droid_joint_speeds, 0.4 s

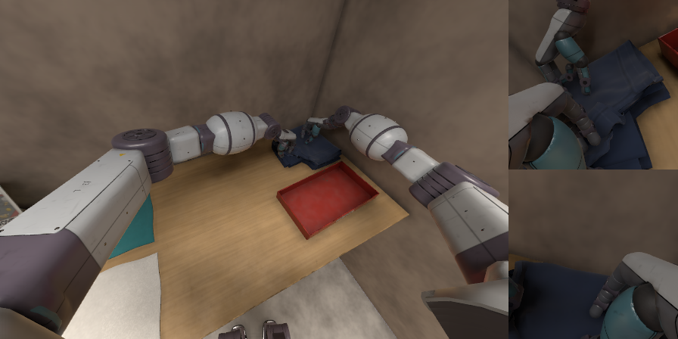R joints 67 44 -53 59 87 -46 -8, 875 -380 59, -3 32 -95, 98 20 3, 14, tips 23 35 153, 23 83 155, 9 54 91. L joints 88 6 -95 64 70 -36 9, 784 -246 55, 3 -5 -100, -57 82 -6, 31, tips 21 -33 153, 30 -85 154, 6 -84 154. Torso joints 527. Base. Camera 154 -8 697, 64 -7 -77, -12 -99 0

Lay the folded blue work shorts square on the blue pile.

[0.00, 0.00, 0.00, 0.00, 0.00, 0.00, 0.00, 0.88, 0.000, 0.000, 0.000, 0.000, 0.000, 0.000, 0.000, 0.000, 0.000, 0.00, 0.00, 0.00, 0.00, 0.00, 0.00, 0.00, 0.85, 0.000, -0.007, 0.000, 0.000, 0.010, 0.000, 0.000, 0.011, -0.001, 0.000, 0.000, 0.000, 0.000]
